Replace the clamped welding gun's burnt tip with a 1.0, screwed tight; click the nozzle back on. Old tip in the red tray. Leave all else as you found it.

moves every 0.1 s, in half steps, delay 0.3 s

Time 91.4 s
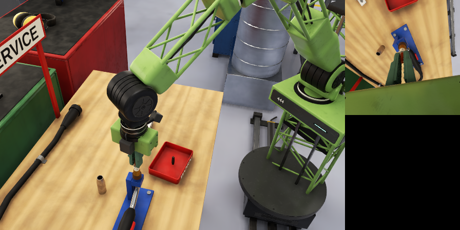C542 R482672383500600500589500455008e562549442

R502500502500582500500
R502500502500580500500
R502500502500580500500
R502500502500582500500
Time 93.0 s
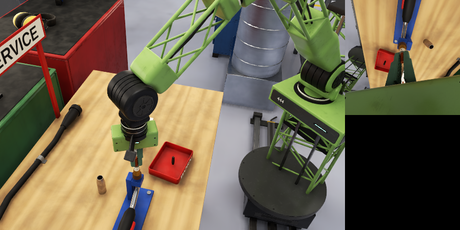C542 R482672384500600500401500485008e562548442

R500500498500582500500
R500500498498566500500
R500500498498534500500
hold
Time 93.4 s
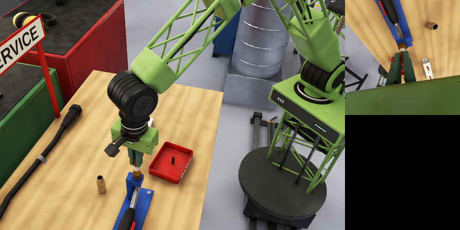C542 R483672384500600500410500544008e562549442

R500500498500500500500
hold
hold
R500500498500464500511
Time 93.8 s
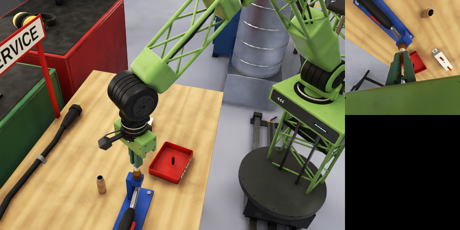C542 R483672384500600500428500570008e562548442

R500500498500430500500
R500500500500418500500
R500498502500418500500
R500498500500420500500
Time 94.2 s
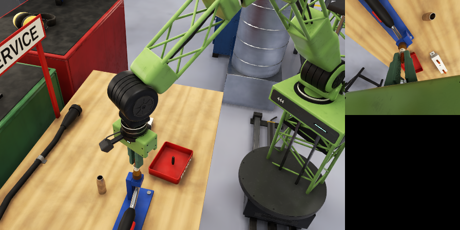C542 R483672383500600500417500556016e562549442

R500500500500420500500
R500502500500418500500
R500500500500418500500
R500500500500420498500
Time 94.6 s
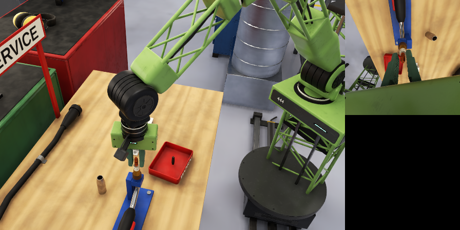C542 R483672384500600500400500498019e563548442

R500500500500420498500
R500500500500420500500
R500500500500418500500
R500500500500418500500
